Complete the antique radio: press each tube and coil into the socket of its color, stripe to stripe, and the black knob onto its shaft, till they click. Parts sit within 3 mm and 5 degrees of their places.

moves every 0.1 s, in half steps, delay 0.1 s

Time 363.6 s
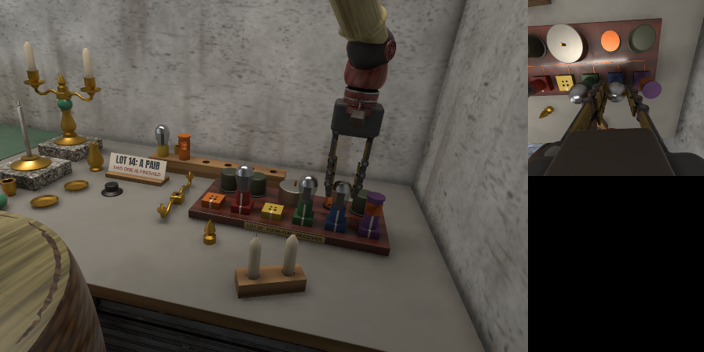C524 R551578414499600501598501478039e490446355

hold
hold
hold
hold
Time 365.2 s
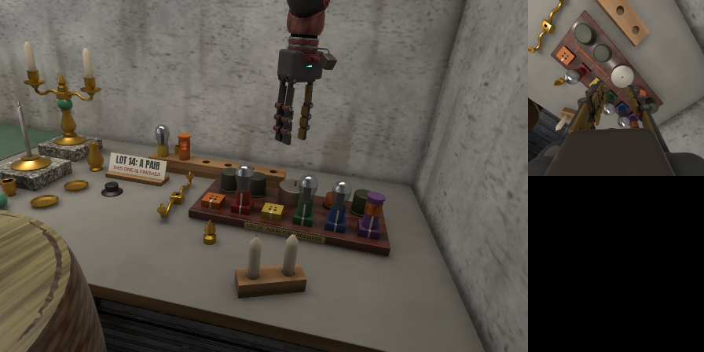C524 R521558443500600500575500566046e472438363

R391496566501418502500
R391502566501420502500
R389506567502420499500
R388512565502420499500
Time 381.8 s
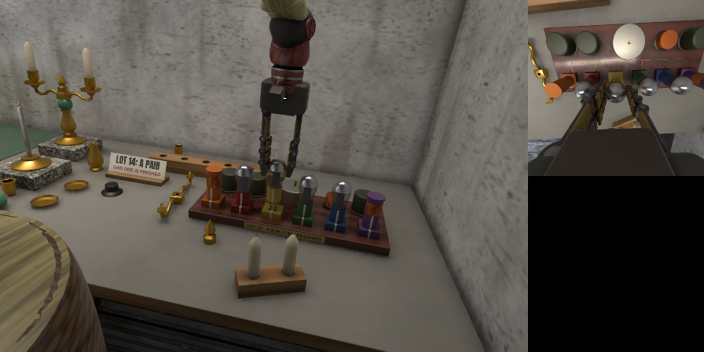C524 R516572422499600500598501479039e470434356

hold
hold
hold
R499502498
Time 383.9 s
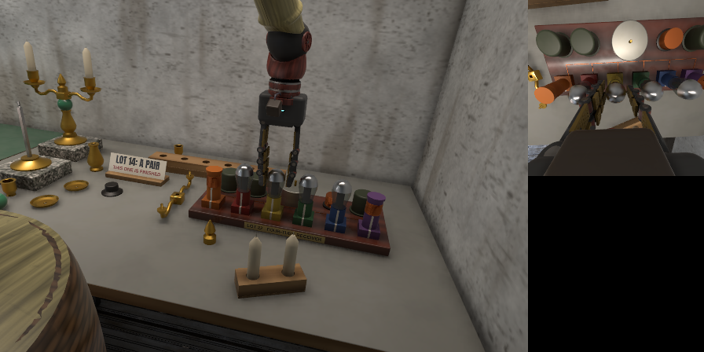C524 R516578422501600500598499479048e471437358

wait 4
R497496497
hold
hold
R497496499
hold
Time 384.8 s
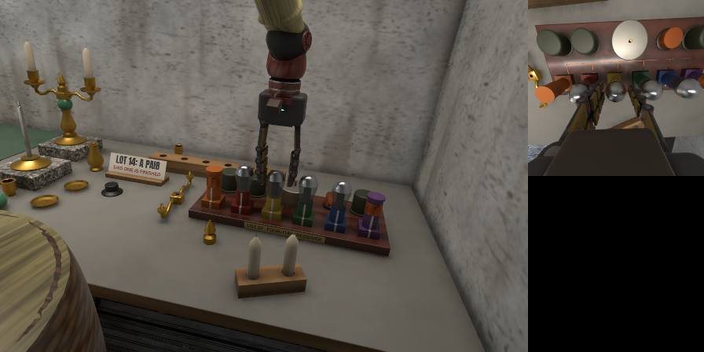C524 R515577422501600500598499478050e471437358

hold
R496470500
R491444499
R475430506500494500500
R453436511500486500494
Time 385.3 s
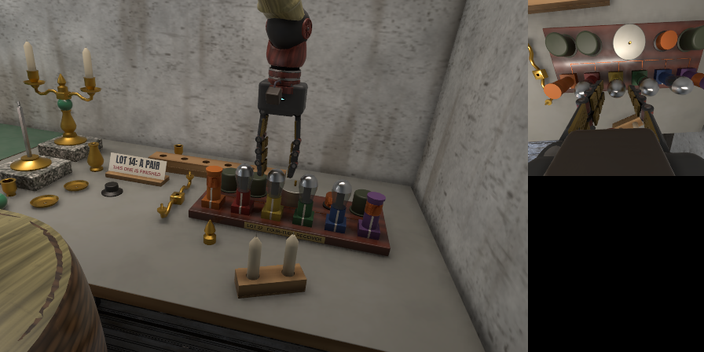C524 R514571422501600500598499479050e469434356

R417452524500476500500
R387472531498466501500
R370488531498462501500
R370494531499462503500
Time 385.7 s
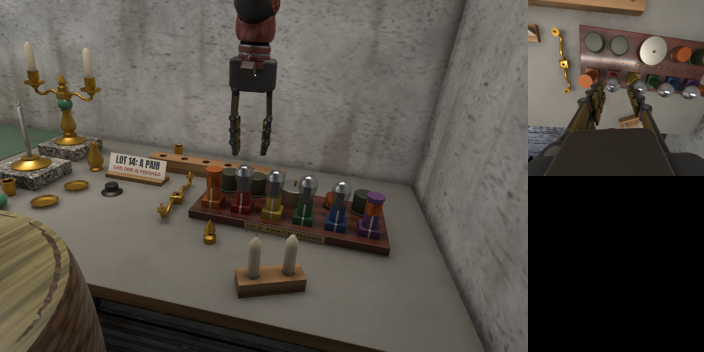C524 R496563428502600500600498498044e459428355

R370502527501462502500
R369508525501462502500
R368514521501462502500
R369518519499462503500
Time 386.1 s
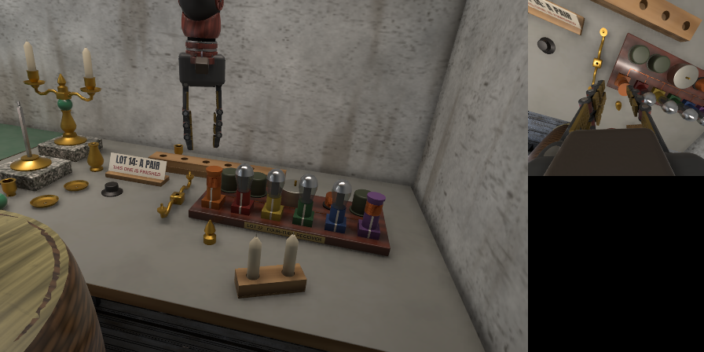C524 R469564434502600500597498525044e447426357

R370526516500462504500
R372532515500462504500
R376538516501462502500
R379546517501462502500
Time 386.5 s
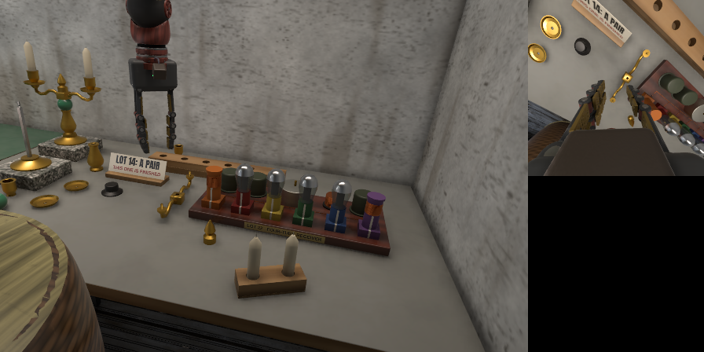C524 R442570438501600499586499550044e436428361

R388558522502462504500
R398568526502464504500
R418570526501468502500
R438564522501474502500
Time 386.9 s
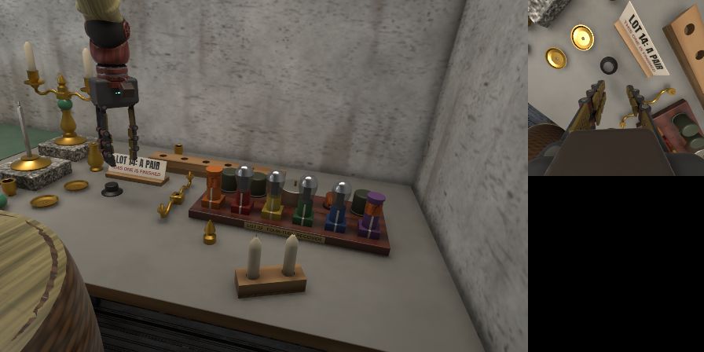C524 R420582443501600500570500571044e424436369

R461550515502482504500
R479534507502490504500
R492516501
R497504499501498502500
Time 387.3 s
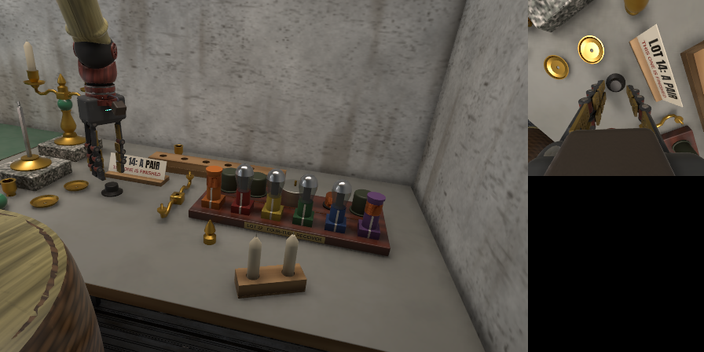C524 R412592446500600499562500579044e419444376

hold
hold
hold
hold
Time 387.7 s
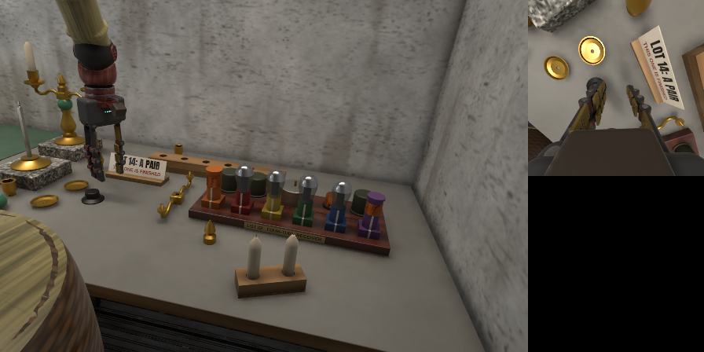C524 R411593446500600500561501579044e419445377

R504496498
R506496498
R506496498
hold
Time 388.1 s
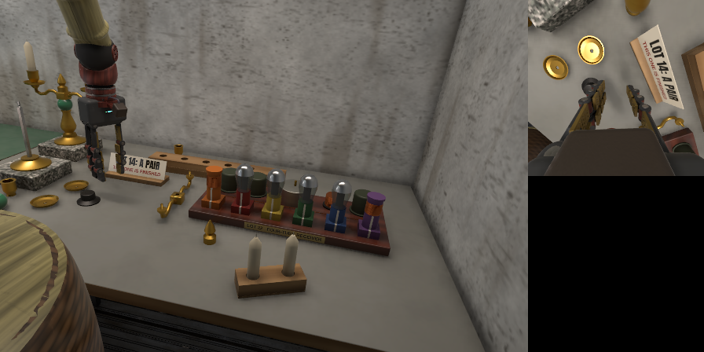C524 R412593446500600500561501579044e419445377

hold
hold
R494496475502480499500
R486494452502460499500
R471496436500446500500
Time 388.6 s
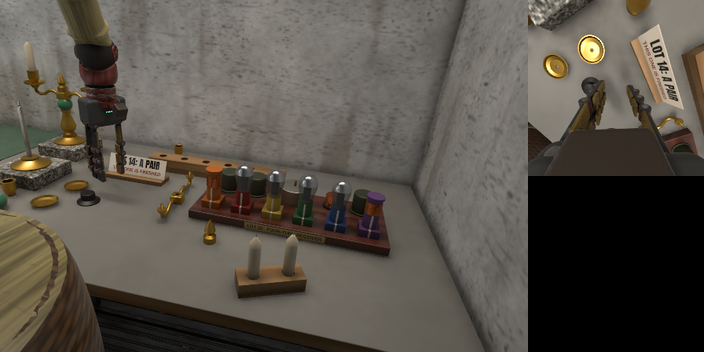C524 R412593445500600500557500582044e419444376

R463500439500444500500
R467504453500458500500
R479508472500478500500
R492524486
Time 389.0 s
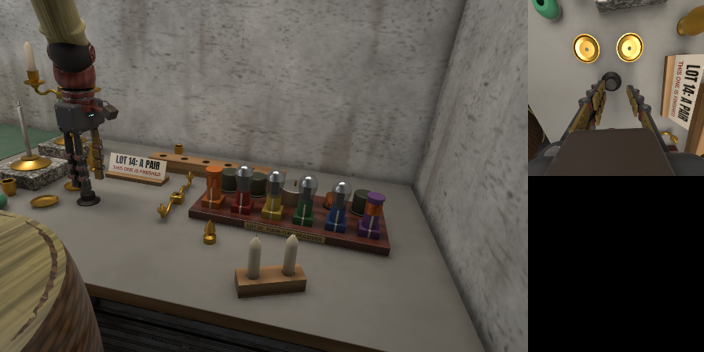C524 R405593433500600501525499597044e415440371

R499536494498498501480
R503534497
R501522497
R501508497
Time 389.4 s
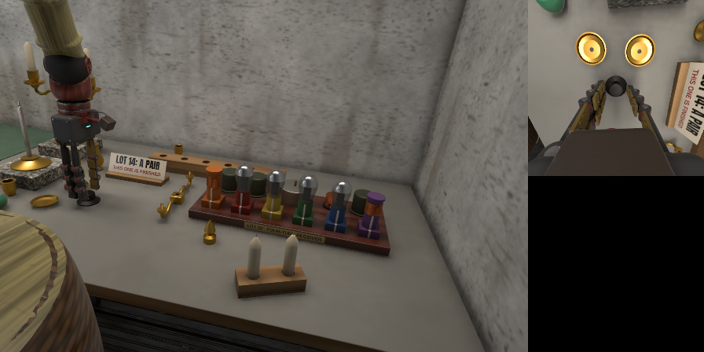C524 R404600432500600500521500598044e414444373

hold
hold
hold
hold
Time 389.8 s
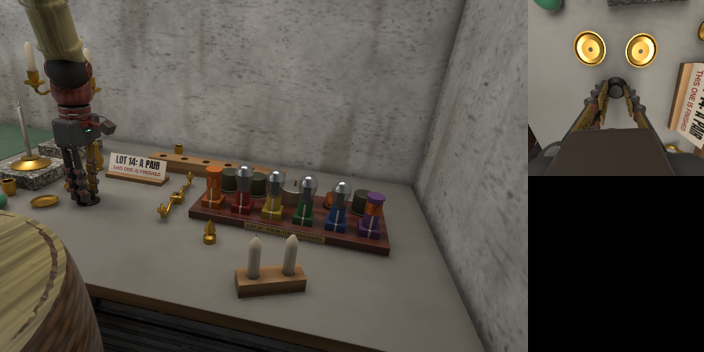C524 R404601432500600500521500598031e414445374

R501498497500502500492
hold
hold
hold
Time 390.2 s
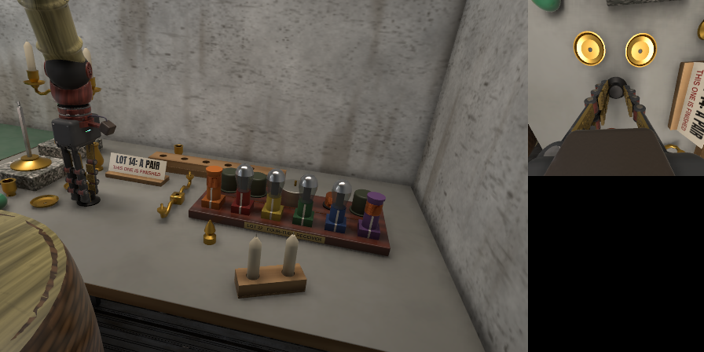C524 R404601432500600500522500598030e414445374

hold
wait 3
R508474499
R519450498500502500500
R546426502502512499500
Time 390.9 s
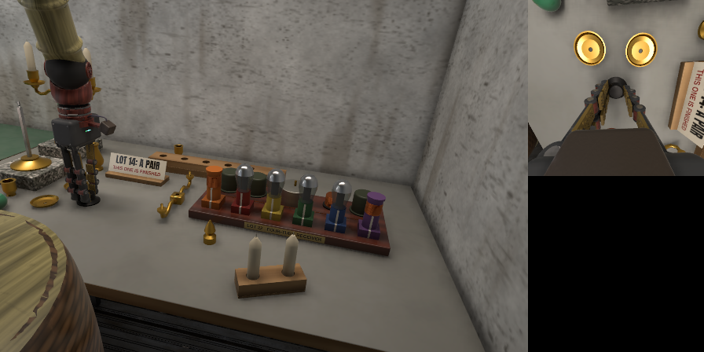C524 R404600432500600500522500598030e414444373

R572418502500524500500
R592414507500536500500
R603416508500544500500
R610420508499550498500
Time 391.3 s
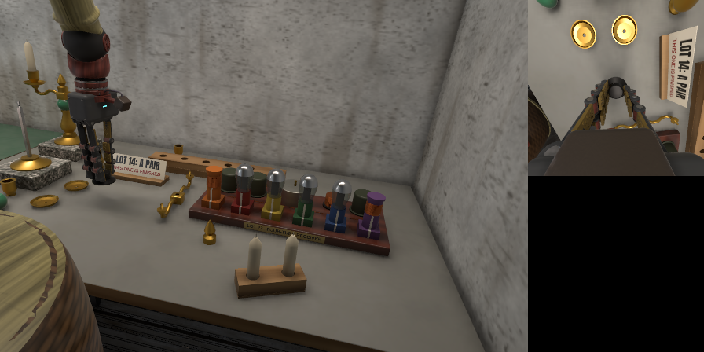C524 R417585432500600501537500593030e422434366

R614426508499552498500
R619438508499550498500
R625450512499550498500
R630466514499550498500
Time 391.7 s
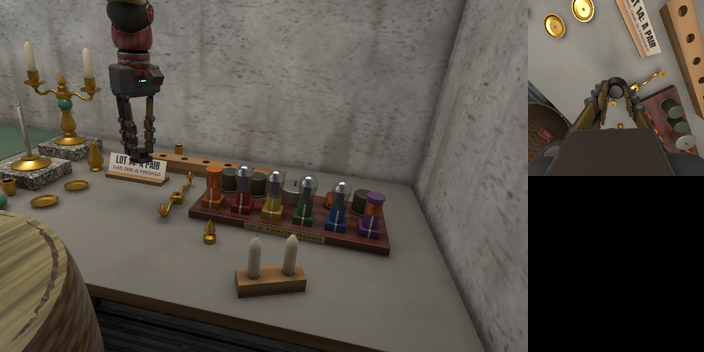C524 R440570434500600501567500575030e433427360

R633482515499552498500
R633498522499552498500
R630510525501550497500
R630520525501550497500
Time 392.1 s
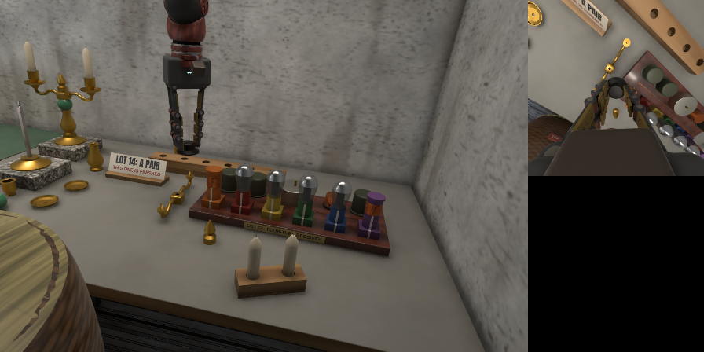C524 R467566438499600500589501546030e446429361

R629524523502550499500
R631524516502550499500
R633522511501550497500
R632518503501550497500
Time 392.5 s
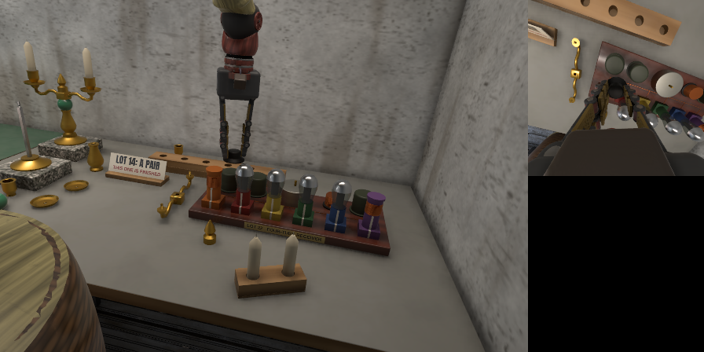C524 R493571443499600500599501512030e460437367

R626518501501546497500
R612516498501532497500
R591518498501518497500
R562518498
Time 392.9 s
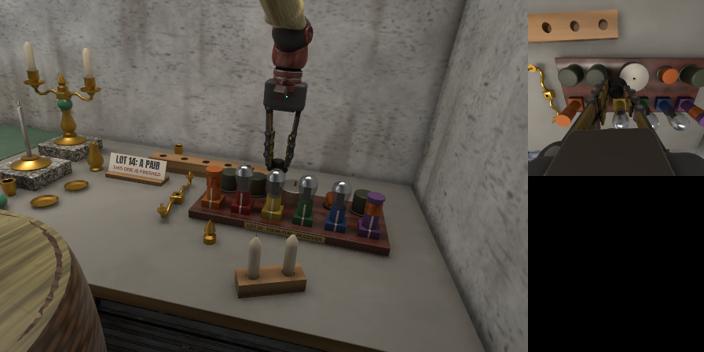C524 R519575443499600500598501481030e474447369

R536518498
R514510498
hold
hold
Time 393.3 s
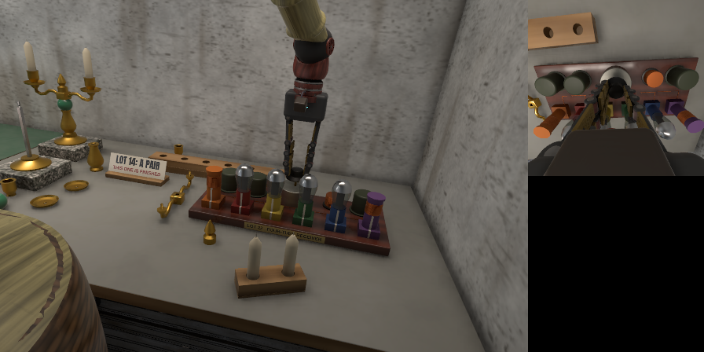C524 R529580443500600500598500478030e479452370

hold
hold
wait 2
R496496500
hold
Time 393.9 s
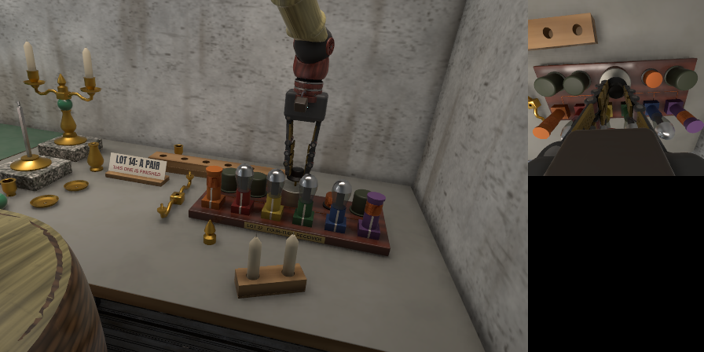C524 R529579443500600500598500478030e479452370

R496496500
hold
hold
R497496497
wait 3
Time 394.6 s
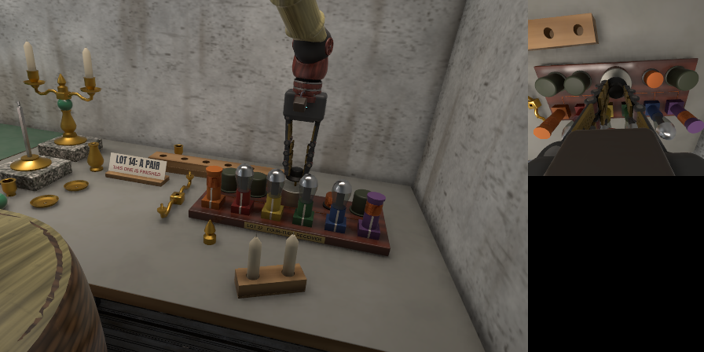C524 R529579443500600500598500478030e479452370

R497500499
R497508499
R497514497
R497518497
R497520497
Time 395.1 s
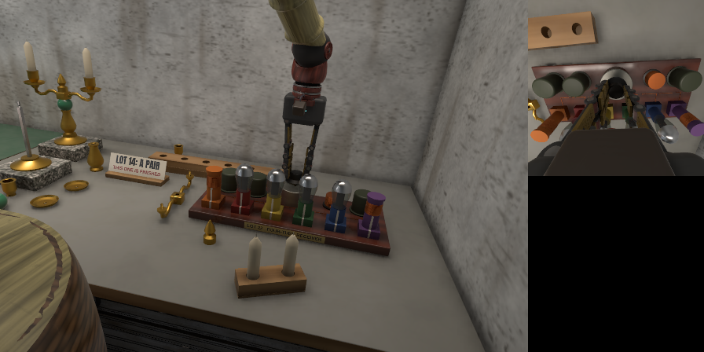C524 R529582443500600500598500478030e479453371

R497524497
R497522497
R497520497
R497522497
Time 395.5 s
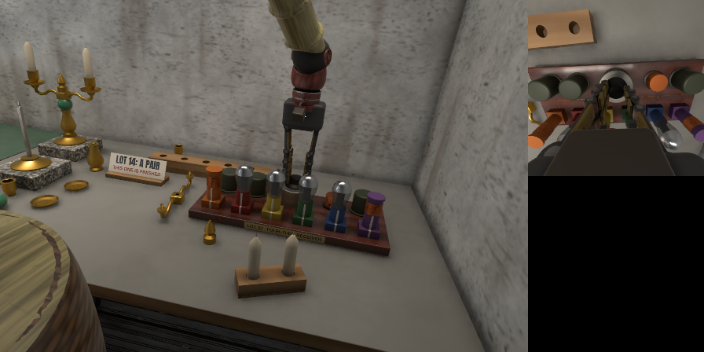C524 R529585443500600501598500478030e480455372

hold
hold
R497524497
R496528495
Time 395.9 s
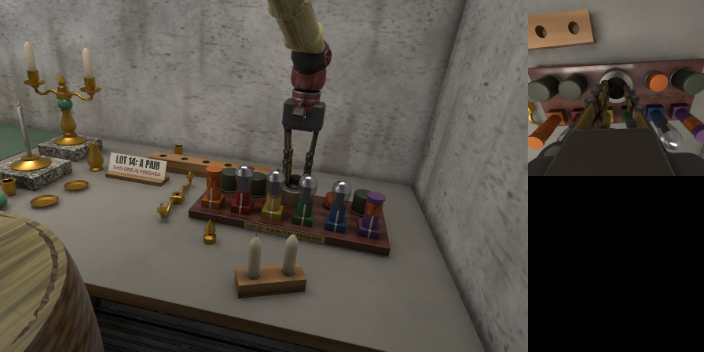C524 R529585443500600500598500478030e480456372

hold
R496524495
hold
hold
R497508497498500501514
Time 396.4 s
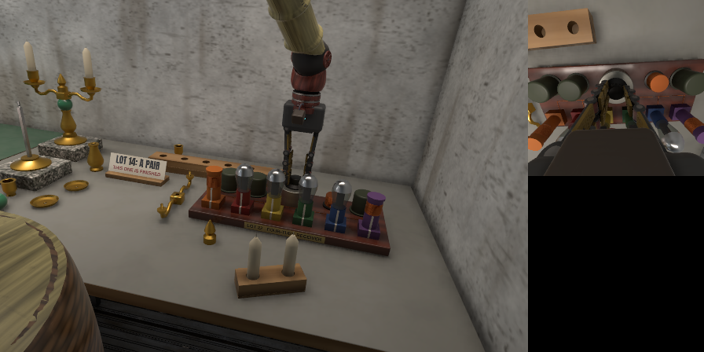C524 R529586443500600501598500478030e481457373

R497496497
R497494497
R497492497
hold
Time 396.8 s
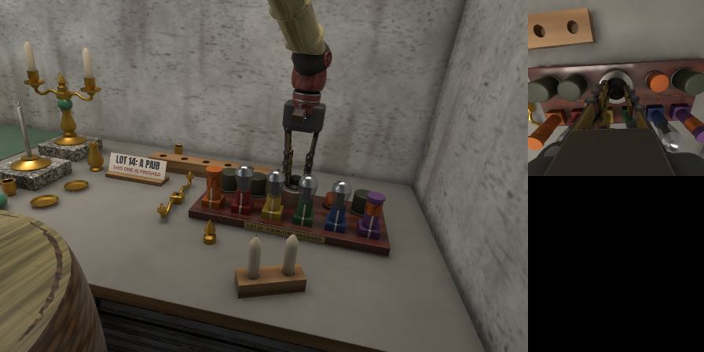C524 R529586444500600499598500478031e480456372

hold
hold
hold
hold
R497472499502500499526
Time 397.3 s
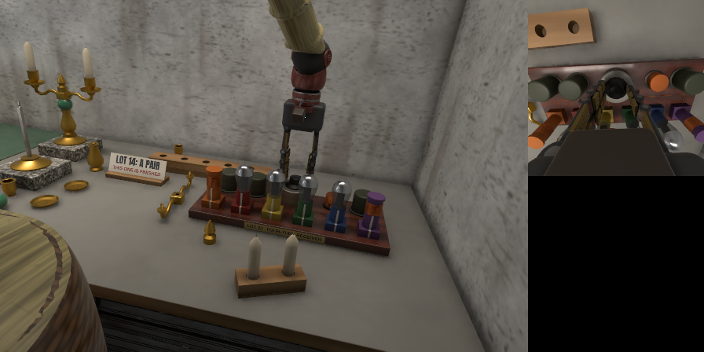C524 R529585443500600500598500478044e480456372

R497444497
R497414493
R496400484
R494390476
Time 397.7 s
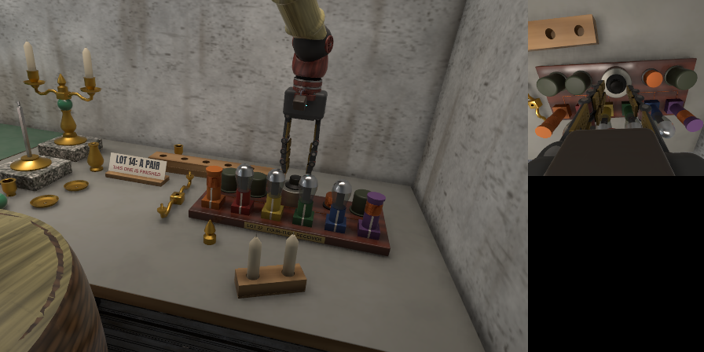C524 R529576443500600501598500478045e478450369

R492394466498500501500
R489408459
R488424457
R491446463
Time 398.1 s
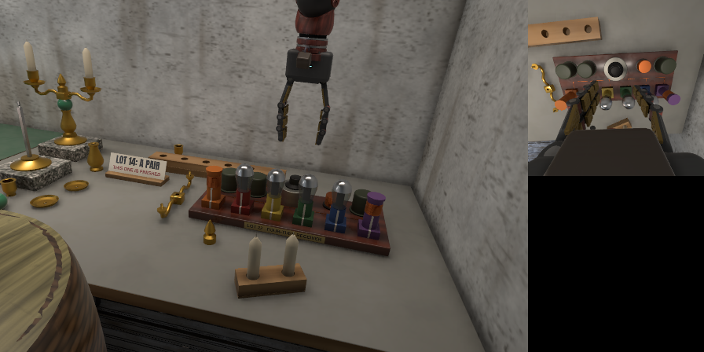C524 R527555437500600501598500478070e474436360

R493466473
R495484487
hold
hold
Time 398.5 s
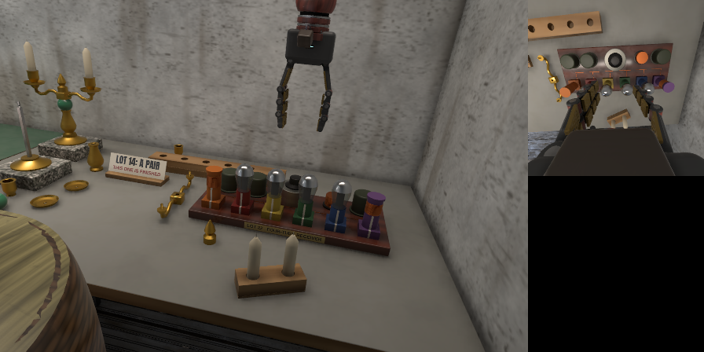C524 R526548431500600500598500478070e471431355

hold
hold
hold
R498496496
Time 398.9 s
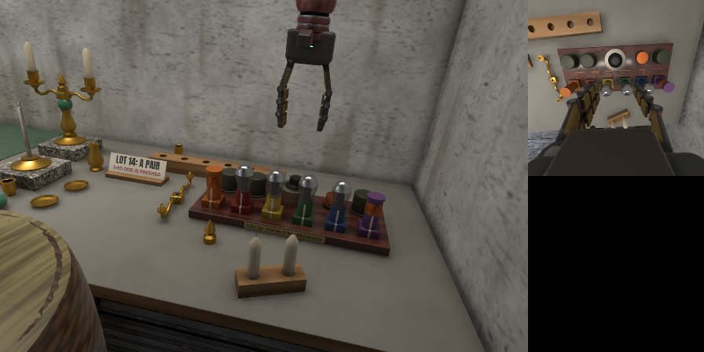C524 R526548431500600500598500478070e471431355

hold
R498496496
hold
hold
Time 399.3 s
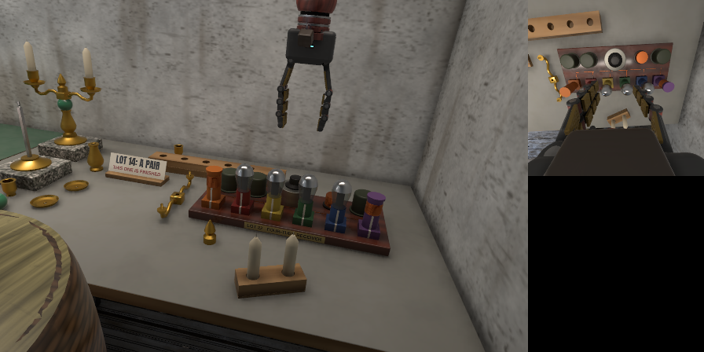C524 R526548431500600500598500478070e471431355

hold
hold
hold
hold
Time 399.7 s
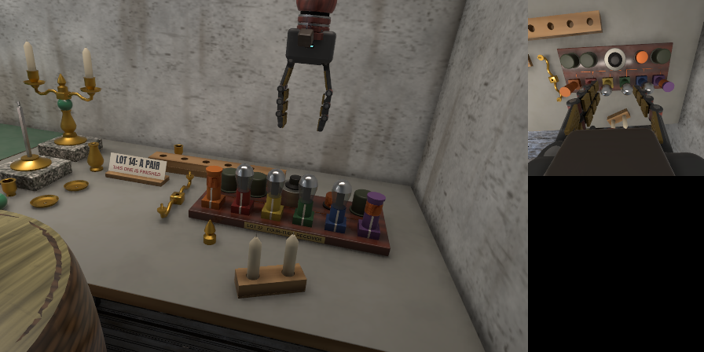C524 R526548431500600500598500478070e471431355

done
